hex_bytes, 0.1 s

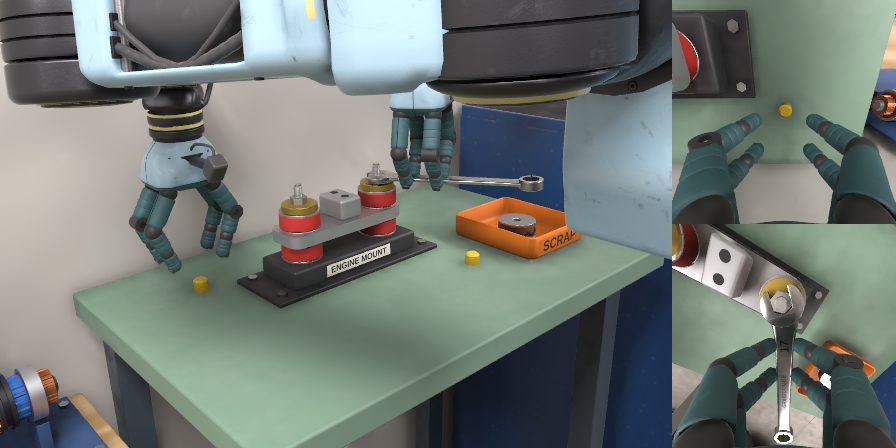R 98 238 806, 2 100 -1, 37 0 93, 14, tips 19 -14 131, 19 16 131, -19 14 130, -19 -14 131. L -180 301 748, 0 100 0, -78 0 -62, 45, tips 19 31 131, 19 -31 131, -19 -31 131, -19 30 131. Base. Camera 346, -1 35 94, 100 4 0

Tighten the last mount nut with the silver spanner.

8007A5809808801930FF1800800800800800800800800800800800800800800800800800800997800800800800800800800800800800800800800800800
